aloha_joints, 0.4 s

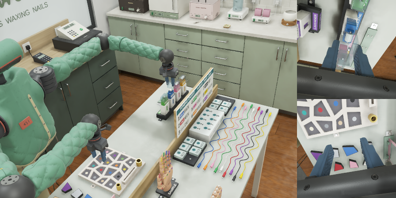R joints 105 33 -106 133 -87 76 20, 513 -21 202, 0 0 -100, 98 -21 0, 50. L joints 87 82 -88 102 82 -90 -82, 677 675 207, 3 13 -99, -98 20 0, 28. Torso joints 726. Base. Camera 1163 -902 1246, -31 76 -57, 94 32 -9
[1.524, 1.439, -1.528, 1.776, 1.426, -1.578, -1.434, 0.25, 1.827, 0.581, -1.858, 2.319, -1.516, 1.323, 0.343, 0.46, 0.726, 0.000, 0.000, 0.000]

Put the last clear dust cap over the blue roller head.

[1.505, 1.447, -1.534, 1.782, 1.415, -1.550, -1.462, 0.21, 1.827, 0.582, -1.858, 2.319, -1.516, 1.323, 0.343, 0.46, 0.726, 0.000, 0.000, 0.000]
